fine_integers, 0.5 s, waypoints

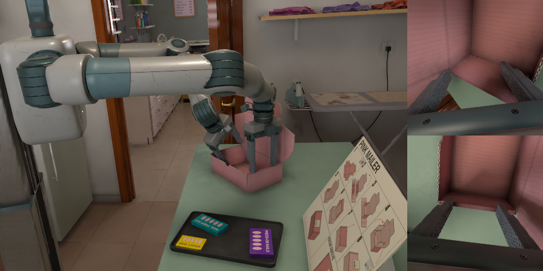R 698 -114 88, 0 1 -100, 96 28 0, 86. L 658 91 70, 51 33 -80, -69 -40 -61, 99. Base. Camera 228 -1166 610, 23 92 -33, 96 -26 -6
69753,-11449,8767,-18785,-25100,-73,8551,65781,9131,6987,-22072,12450,-3900,9905,0,0,0

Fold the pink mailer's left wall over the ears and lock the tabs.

69874,-11567,7449,-18817,-25130,-27,8554,65869,9332,6724,-21385,13551,-3911,9902,-1,-3,-3
